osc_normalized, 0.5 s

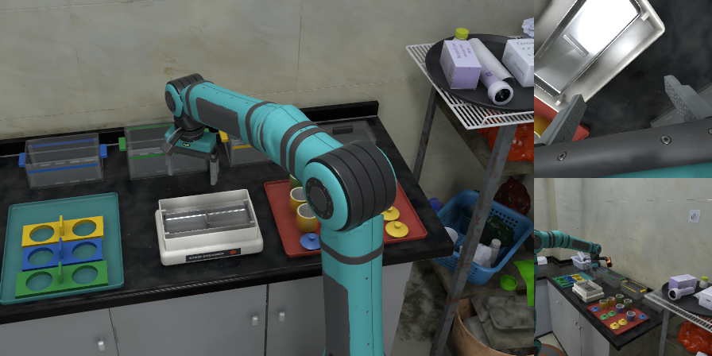R 519 447 870, 0 0 -100, 12 99 0, 100. Base. Camera -653 77 1893, 75 12 -65, 18 -98 2

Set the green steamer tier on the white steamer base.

[0.289, 0.228, 0.155, -0.008, -0.001, -0.571, -0.81, 0.000, 0.000, 0.000]
